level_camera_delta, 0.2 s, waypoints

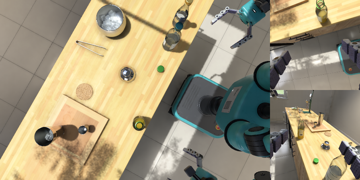R 341 742 270, -80 15 -58, -58 6 81, 116. L 153 736 -238, -38 92 14, 52 8 85, 116. Camera 1101, -1 100 7, 100 1 0

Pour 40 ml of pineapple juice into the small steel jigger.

R501505500500500500500 L500505500500500500500
